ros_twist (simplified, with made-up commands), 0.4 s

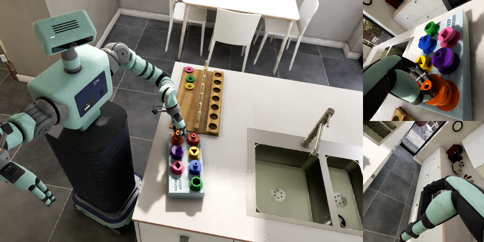R 314 -466 502, 0 0 -100, 100 0 0, 81, tips 13 -10 103, 18 89 104, 3 90 105. L 429 138 120, 0 0 -100, -95 31 0, 15, tips 13 -25 104, 20 -52 105, 6 -52 105. Base. Camera 728 -578 1160, -24 59 -77, 89 46 8

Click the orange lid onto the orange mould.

right_twist: {linear: {x: 0.000, y: 0.000, z: 0.000}, angular: {x: 0.00, y: 0.00, z: 0.00}}
right_gripper: {position: 0.081}
right_thumb: {thumb_x: 0.000, thumb_y: 0.000, thumb_z: 0.000}
right_index: {index_x: 0.000, index_y: 0.000, index_z: 0.000}
right_middle: {middle_x: 0.000, middle_y: 0.000, middle_z: 0.000}
left_twist: {linear: {x: -0.003, y: 0.002, z: -0.042}, angular: {x: 0.00, y: 0.00, z: 0.00}}
left_gripper: {position: 0.000}
left_thumb: {thumb_x: 0.000, thumb_y: 0.000, thumb_z: 0.000}
left_index: {index_x: 0.000, index_y: 0.000, index_z: 0.000}
left_middle: {middle_x: 0.000, middle_y: 0.000, middle_z: 0.000}
cmd_vel: {linear: {x: 0.000, y: 0.000}, angular: {z: 0.000}}
